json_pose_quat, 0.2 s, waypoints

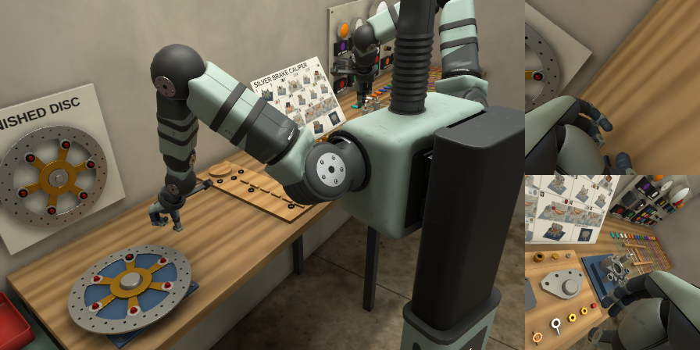R 454 -298 1071, 0 0 -100, 62 -79 0, 23, tips 13 21 104, 20 58 105, 5 57 105, -9 34 55. L 448 394 903, -1 0 -100, -93 -37 1, 19, tips 14 -18 90, 14 -62 92, 5 -36 62, -8 -34 55. Base. Camera -409 618 1511, 75 -45 -49, -55 -83 -8
{"right": {"position": [0.454, -0.298, 1.071], "rotation": [0.001, -0.945, -0.327, -0.001], "gripper": 0.023, "thumb": [0.013, 0.021, 0.104], "index": [0.020, 0.058, 0.105], "middle": [0.005, 0.057, 0.105], "ring": [-0.009, 0.034, 0.055]}, "left": {"position": [0.448, 0.394, 0.903], "rotation": [0.001, 0.828, -0.561, -0.006], "gripper": 0.019, "thumb": [0.014, -0.018, 0.090], "index": [0.014, -0.062, 0.092], "middle": [0.005, -0.036, 0.062], "ring": [-0.008, -0.034, 0.055]}, "base": [0.000, 0.000, 0.000]}

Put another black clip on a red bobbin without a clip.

{"right": {"thumb": [0.012, 0.021, 0.105], "middle": [0.005, 0.058, 0.105]}, "left": {"position": [0.462, 0.343, 0.902], "rotation": [0.001, 0.802, -0.597, -0.006], "thumb": [0.014, -0.017, 0.091]}}
